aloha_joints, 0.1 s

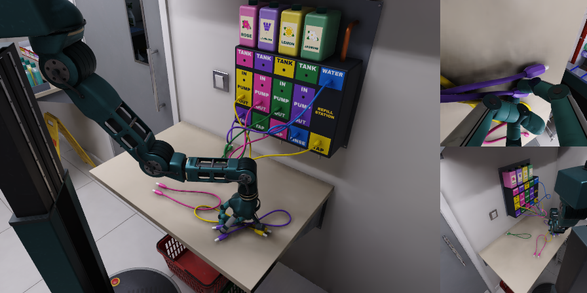R joints 16 28 64 1 -84 169, 449 -120 910, -54 5 -84, -84 8 54, 23, tips 0 29 106, 13 8 150, -13 7 150. Torso joints 823. Base. Camera 338 -815 1713, 12 82 -56, 99 -16 -2
[0.282, 0.483, 1.110, 0.024, -1.467, 2.950, 0.16, 0.000, 0.029, 0.106, 0.013, 0.008, 0.150, -0.013, 0.007, 0.150, 0.823, 0.000, 0.000, 0.000]

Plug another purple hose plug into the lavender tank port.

[0.283, 0.484, 1.139, 0.025, -1.496, 2.949, 0.05, 0.000, 0.029, 0.106, -0.008, -0.005, 0.135, 0.009, -0.005, 0.135, 0.823, 0.000, 0.000, 0.000]
